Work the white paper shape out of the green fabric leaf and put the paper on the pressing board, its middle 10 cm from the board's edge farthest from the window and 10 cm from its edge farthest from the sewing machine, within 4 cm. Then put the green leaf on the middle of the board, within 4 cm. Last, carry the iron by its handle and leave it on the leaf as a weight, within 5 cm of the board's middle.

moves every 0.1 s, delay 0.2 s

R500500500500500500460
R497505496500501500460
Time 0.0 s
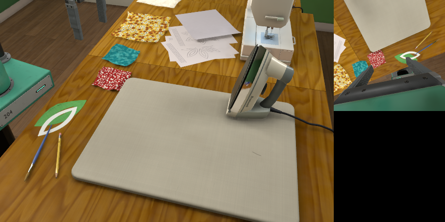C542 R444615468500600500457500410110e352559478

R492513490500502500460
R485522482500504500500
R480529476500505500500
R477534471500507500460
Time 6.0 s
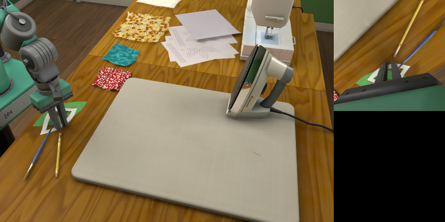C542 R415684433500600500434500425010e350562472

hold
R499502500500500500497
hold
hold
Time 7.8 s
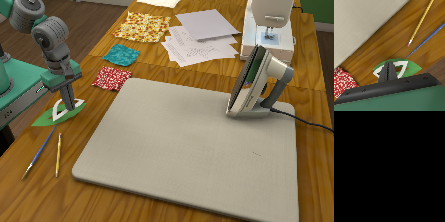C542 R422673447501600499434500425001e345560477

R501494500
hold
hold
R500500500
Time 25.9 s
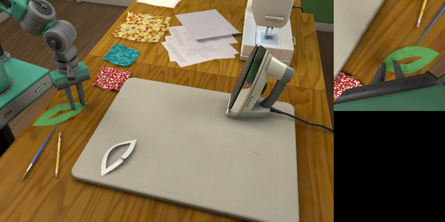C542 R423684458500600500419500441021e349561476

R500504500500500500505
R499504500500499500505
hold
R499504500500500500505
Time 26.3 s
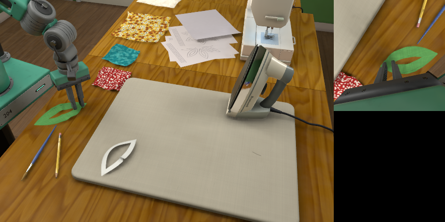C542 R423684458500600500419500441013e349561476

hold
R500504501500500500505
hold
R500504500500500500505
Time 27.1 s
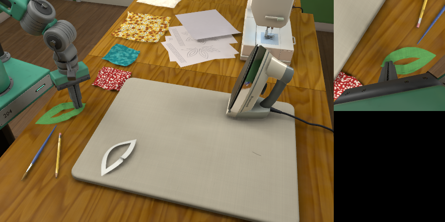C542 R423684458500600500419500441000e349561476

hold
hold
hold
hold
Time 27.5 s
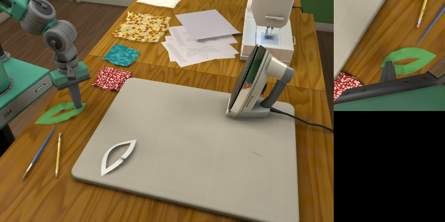C542 R423684458500600499419500441000e349561476

hold
R499498500500500500540
R499493500500499500540
R500489499500495500540
R501489498500491500540
R501492496500487500540
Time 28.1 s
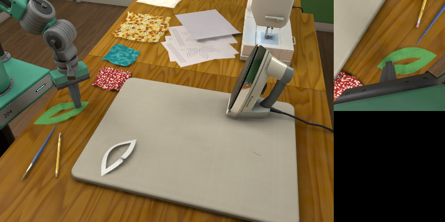C542 R423682458500600499420500440000e348561477

R501495495500484500535
R501496496500485500500
R501497497500487500500
R500499498500491500500
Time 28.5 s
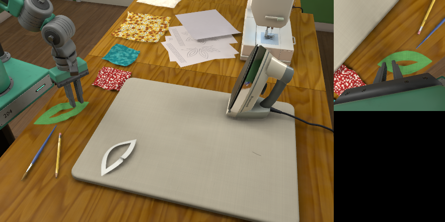C542 R423679457500600500430500428023e347561477

R500500498500494500500
R500500499
hold
hold
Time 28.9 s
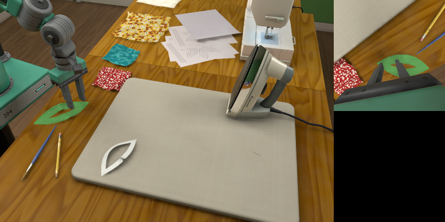C542 R423678456501600500442500419040e347561477

R499505498500499501500
R498509497500498501500
R498513496500498501500
R498512497500498500500
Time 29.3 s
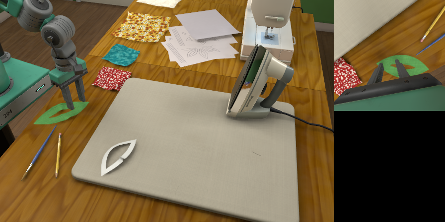C542 R423680455500600500443500418040e348561476

R499510498
R500506500
hold
R500503500500500500496
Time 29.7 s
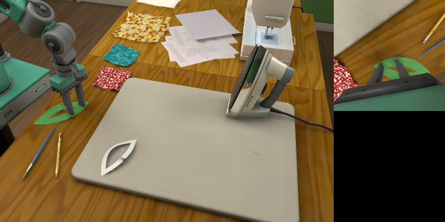C542 R423684454500600500444500417040e350562476

hold
hold
hold
R500503500500500501496
hold
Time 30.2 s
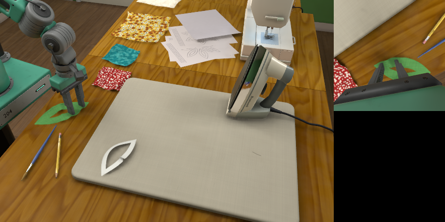C542 R423684454500600500444500417037e350562476

R499503500500500500496
hold
R499503500500500500496
hold
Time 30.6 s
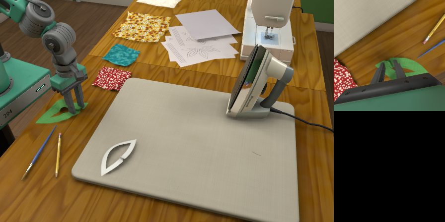C542 R423684454500600500444500417029e350562476

R500503501500500501496
hold
R499503501500500500496
R499503500
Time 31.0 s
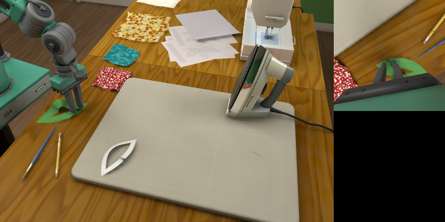C542 R423684454500600500444500417021e350562476

R499503500500500500496
hold
R499503501500500501496
hold
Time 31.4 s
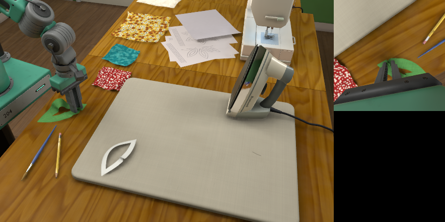C542 R423684454500600500445500417014e350562476

R499503500500500501497
hold
R499503500500500500497
hold
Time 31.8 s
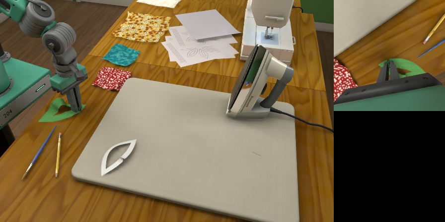C542 R423684454500600500445500417007e350562476

hold
hold
R499497499
R498489497
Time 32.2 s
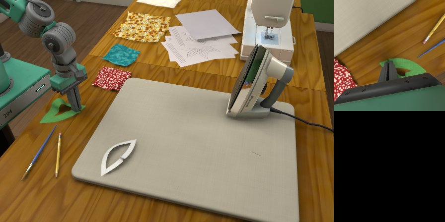C542 R423684454500600500445500417003e350562476

R497478495
R496469494
R495462492
R494458491
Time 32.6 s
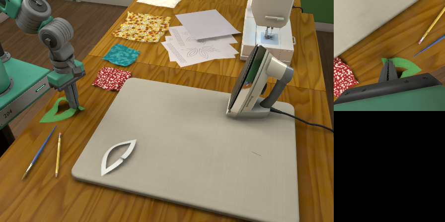C542 R422676453500600500445500417002e345561477

R494461492
R496469494
R498483496
hold
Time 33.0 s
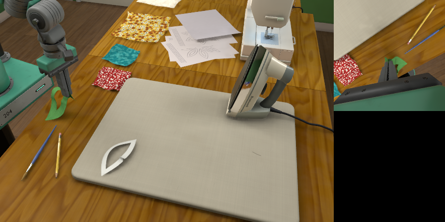C542 R419662450500600500445500417002e339560479

R500500500
hold
R500500500
R500500500
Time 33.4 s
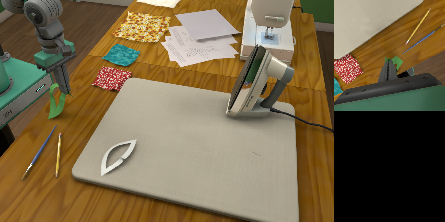C542 R419659449500600500445500417002e337560480

R506495499501503499500
R515487497502506497500
R525480494503509494500
R530476493503511493500
R535472492503514492500
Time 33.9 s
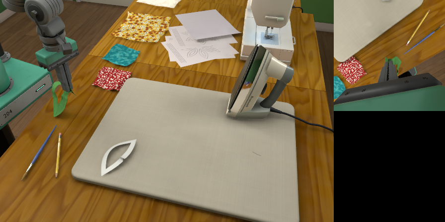C542 R423656448502600501440502420002e338559479

R540468491504515491500
R544472489504516490500
R547482488504517489500
R550493489504517489500
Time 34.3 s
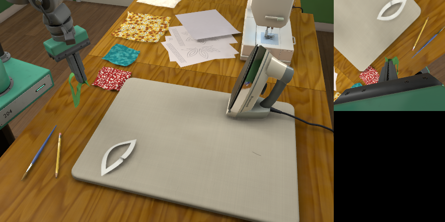C542 R438644445514599504427513433002e343559477

R552501488504517489500
R552506487504517489500
R551509487504517489500
R550513487504517488500
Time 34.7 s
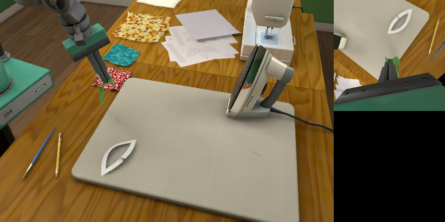C542 R460642439530595504415529456002e356561471

R547519486504517488500
R544524485504517488500
R542526484504517489500
R542527484504517489500
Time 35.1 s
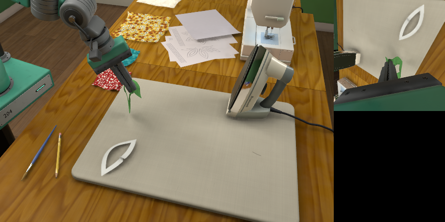C542 R479649434545590501413544479002e366565466

R542528484504517489500
R543527483503517489500
R544527483503516489500
R546528483502513491500
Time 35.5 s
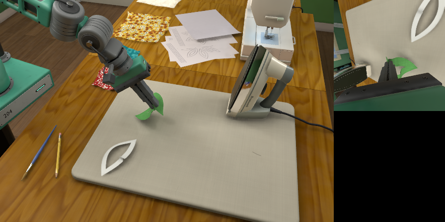C542 R494658428555584496416555499002e374569463

R545527482501509494500
R543524483500505496500
R538520486500503497500
R533515488500502498500
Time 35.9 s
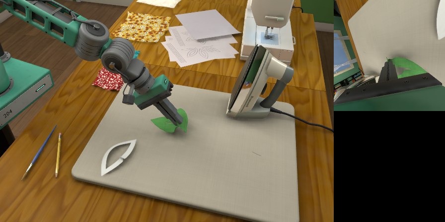C542 R514670420561578489423562514002e391583458

R529510490499501498520
R522507492
R517504494
R510502496
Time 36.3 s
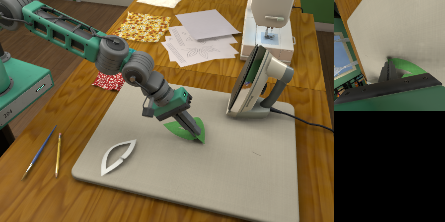C542 R526674416562577488424564516006e400594455

hold
R501500499
hold
hold
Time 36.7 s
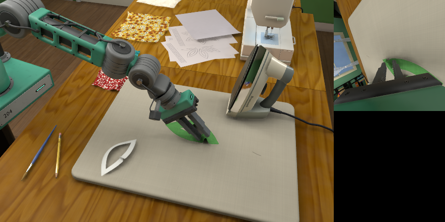C542 R529675415563577487425564515022e402597454

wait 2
R496493501500500500508
R491485502
R485473503500500499500
R483466506500500498540
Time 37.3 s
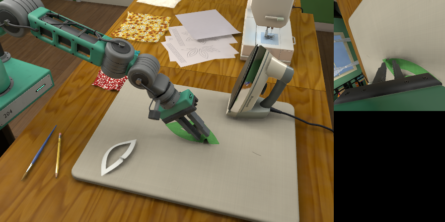C542 R527672415563577487425564515025e400595455

R492459514500500495540
R503456524499499493540
R514456531499499491540
R518457532499499490540
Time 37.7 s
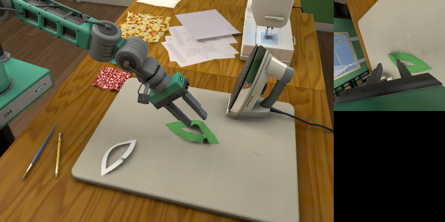C542 R524657420568572487429569515056e393584459

R520458533499499490540
R521457535499499489535
R521458534499499489500
R520459533499499489500
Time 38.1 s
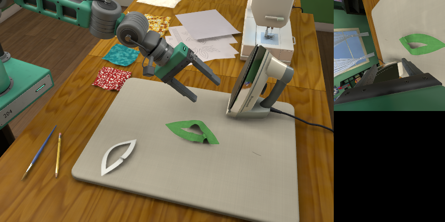C542 R532640434578562487440579513092e390580465

R521458533499499489500
R521460532499498490500
R524474523499499492500
R525490512499499494500
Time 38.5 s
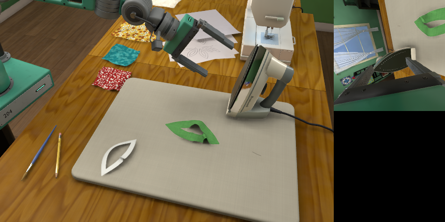C542 R540623447586550487452587511109e390579470

R521502504499500496500
R514503500
R506502499
hold
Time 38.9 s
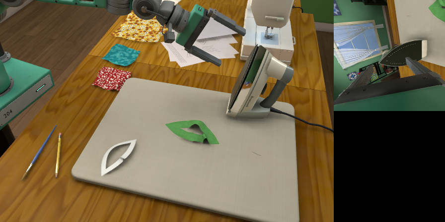C542 R548621450589545487456589509109e395583471

hold
hold
hold
R506504500
R514507499
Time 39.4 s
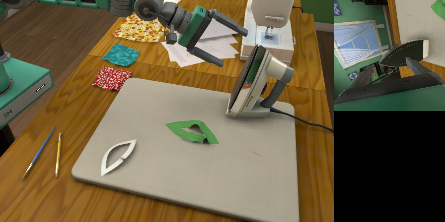C542 R549621450589544487457590509109e396584471

R522512499
R525513499500500499500
R523514499
R521512499
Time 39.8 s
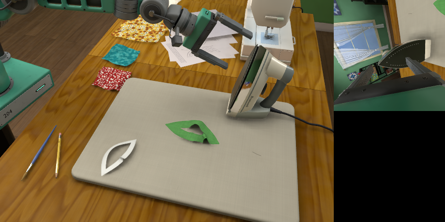C542 R555625450589544487456590509109e403593471

R517509499
R513507499
R507507499
R502509500
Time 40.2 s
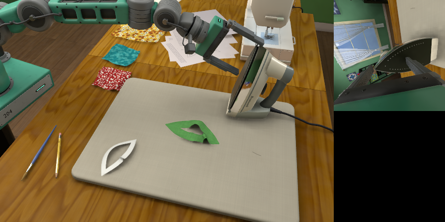C542 R563629449589544487457590509109e410604470

R499510500
R497509501
R495509501500500498500
R493509502499500497500
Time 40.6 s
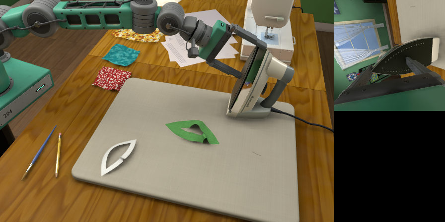C542 R564631449589543487458590509110e411605470

R490508502498500495500
R486508503497501492500
R481508505497502489500
R476509506496503487500
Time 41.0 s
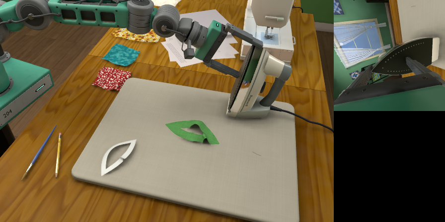C542 R561631450592537486464593508110e405596471

R471510508495503485500
R468511509495503484500
R467514509495504484500
R466516510496504485500
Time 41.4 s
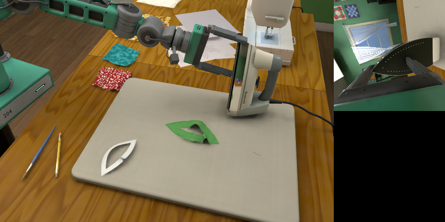C542 R551630452597515481485599503110e397587475

R465519510496504485500
R464522511496503485500
R465525510496503487500
R465524510497502490500
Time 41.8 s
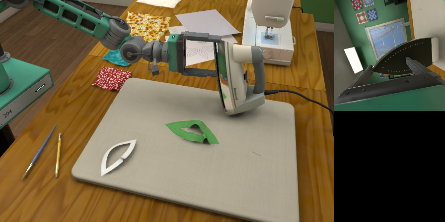C542 R536632456596489475511599498110e396589480

R466517510
R465510510501501502500
R467505509503501509500
R469506509504501515500
